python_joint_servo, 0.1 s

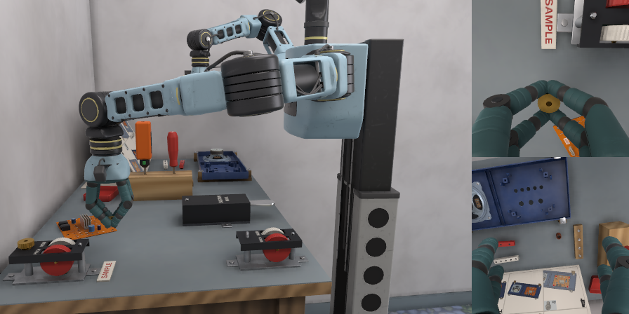R joints -11 132 23 123 -51 74 130, 387 -254 253, -1 0 -100, 0 100 0, 112, tips 19 -66 131, 19 66 131, -19 66 131, -19 -66 131. L joints 85 55 -94 84 -92 81 37, 537 321 71, 0 0 -100, 99 12 0, 0, tips 19 2 130, 19 -9 130, -19 -6 130, -19 5 131. Torso joints 722. Base. Camera 307 1059 353, -3 -98 -20, -100 3 1
right.servo_j([-0.201, 2.312, 0.398, 2.144, -0.887, 1.287, 2.272])
right.gripper.move(0.112)
right.move_thumb(0.019, -0.066, 0.131)
right.move_index(0.019, 0.066, 0.131)
right.move_middle(-0.019, 0.066, 0.131)
right.move_ring(-0.019, -0.066, 0.131)
left.servo_j([1.491, 0.954, -1.649, 1.467, -1.606, 1.418, 0.641])
left.gripper.move(0.000)
left.move_thumb(0.019, 0.002, 0.130)
left.move_index(0.019, -0.009, 0.130)
left.move_middle(-0.019, -0.006, 0.130)
left.move_ring(-0.019, 0.005, 0.131)
torso.move(0.722)
base.move(0.000, 0.000, 0.000)

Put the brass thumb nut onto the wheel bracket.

right.servo_j([-0.204, 2.314, 0.400, 2.143, -0.886, 1.285, 2.272])
left.servo_j([1.490, 0.954, -1.649, 1.463, -1.605, 1.417, 0.638])
left.move_thumb(0.019, -0.004, 0.127)
left.move_index(0.019, 0.001, 0.126)
left.move_middle(-0.019, 0.005, 0.125)
left.move_ring(-0.019, -0.005, 0.126)
base.move(-0.047, -0.005, 0.002)
